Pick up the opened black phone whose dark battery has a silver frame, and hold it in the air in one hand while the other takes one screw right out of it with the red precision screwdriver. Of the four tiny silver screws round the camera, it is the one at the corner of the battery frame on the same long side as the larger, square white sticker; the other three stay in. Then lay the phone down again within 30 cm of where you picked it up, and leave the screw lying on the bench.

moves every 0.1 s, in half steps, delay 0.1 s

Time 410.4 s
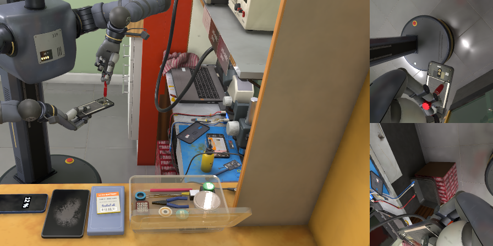C532 R432694562567485573523597499001t515536624i522553625m503553626r489550620l473549609e319668501 L447663569487568428525432431005t514465624i524441628m505449626r490457556l478458551e488615657

L500502500
L502504500i499496500
L500506500
L500504502i499495500
Lm500504498
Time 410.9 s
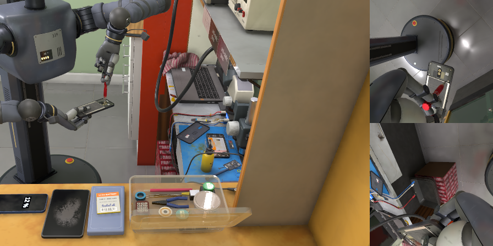C532 R432694562567485573523597499002t515536624i522553625m503553626r489550620l473549609e319668501 L447663569487568428525432431004t514465624i524442628m505450625r490457556l478458551e488615657

L500500500
hold
Lm501504498
L500496500
L500490500
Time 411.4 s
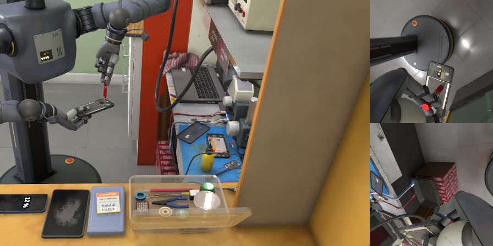C532 R432694562567485573523597499002t515536624i522553625m503553626r489550620l473549609e319668501 L447664569487568428525432431004t514465624i524442628m505450625r490457556l478458551e488615657

Rr500495498 L501482502500492500500
L505478503500478500500
R497498497 L514478503502454500500e488468514
R493498494r501494497 L519482505504428501500i500494501m500506498e482456514
R487498486 L524486504506410501500m500506497e478452507
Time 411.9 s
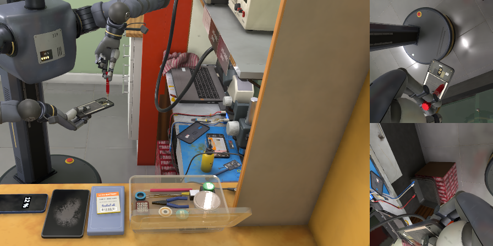C532 R432694561567485573523597499002t515536624i522553625m503553626r488550620l473549609e319668501 L451659570505569427542433439004t514465624i524442628m505449625r490457556l478458551e486611659

R481498479 L527488500506402501500e474450498
R476498471 L529492499504400501500e470450488
R474498471 L534498496502398499500m501505498e467452482
R474498471 L538502495500398498500m501504498e465454475
R474496471 L541506492497398497500i500496500e465458468
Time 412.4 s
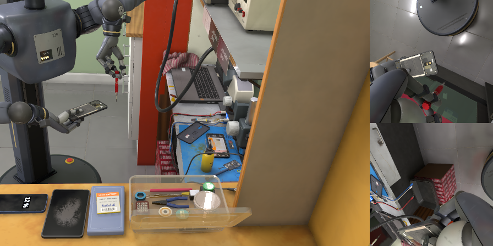C532 R426694555567485573523597499002t515536624i522553625m503553626r488550620l473549609e312664502 L461657571559571462575434494005t514465624i524441628m505449625r490457556l478458551e479598657

R474496471 L544510490495398497500m500505497e464464462
R474496471 L546512491495398497500e464470456
R474498471 L548514489495398497500i499494501e465476450
R476498473 L550516488493400494500m501504499e468484447
R481498479m501496498 L550522488488404491500e483502451
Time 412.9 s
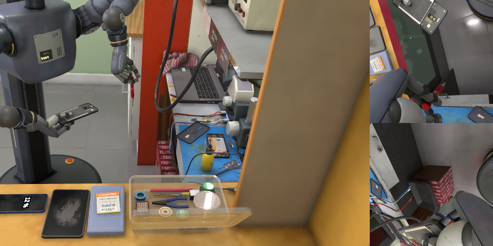C532 R419693547567485573523597499002t515536624i522553625m504553626r488550620l473549609e304658504 L474660570569568525545433559004t514465624i524442628m505450625r490457556l478458551e469589646

R487498484 L548530487483408487500i500496500m501504498e507526456
R494500492 L547540485477410484500m500506497e526550461
R499500498 L546548483474414479500e536566464
L546550483473416477500e538576464
L543548484473416475500i500494501m501504498e530572464
